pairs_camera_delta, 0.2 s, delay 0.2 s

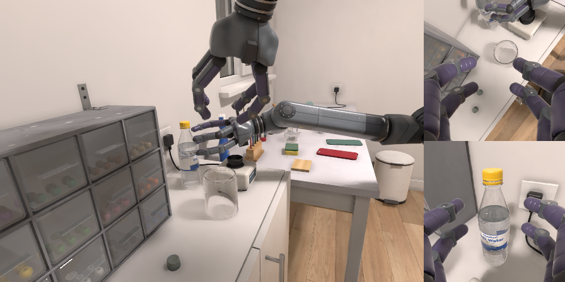R -42 -4 771, -97 24 -4, -11 -31 95, 87, tips 22 -53 176, 22 53 176, -22 54 176, -22 -54 176. L 24 -68 488, -21 70 68, 98 11 18, 53, tips 22 36 176, 22 -36 176, -22 -35 176, -22 35 176. Camera 390, -7 -95 -32

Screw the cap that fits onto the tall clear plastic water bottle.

R: position x=+65 y=-43 z=-7 rotation rx=+0.0 ry=-0.2 rz=+0.1 thumb thumb_x=+0 thumb_y=+0 thumb_z=-1 index index_x=+0 index_y=+0 index_z=+0 middle middle_x=+0 middle_y=+0 middle_z=+0 ring ring_x=+0 ring_y=+0 ring_z=+0 | L: position x=+0 y=+0 z=+0 grip=-1 thumb thumb_x=+0 thumb_y=+0 thumb_z=+0 index index_x=+0 index_y=+0 index_z=+0 middle middle_x=+0 middle_y=+0 middle_z=+0 ring ring_x=+0 ring_y=-1 ring_z=+0
